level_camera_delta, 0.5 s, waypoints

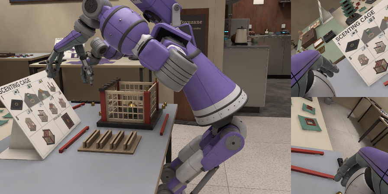R -318 313 1561, 0 100 0, -67 0 74, 36, tips 14 21 125, 24 73 125, 6 73 126, -10 40 66. L -238 155 916, 0 100 0, 99 0 -17, 96, tips 15 12 123, 21 -106 124, 4 -106 125, -13 -107 122. Base. Camera 481, -1 25 97, 100 2 0

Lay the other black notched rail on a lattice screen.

R483572611500569501501t500500500m500501500r500500500 L500500500
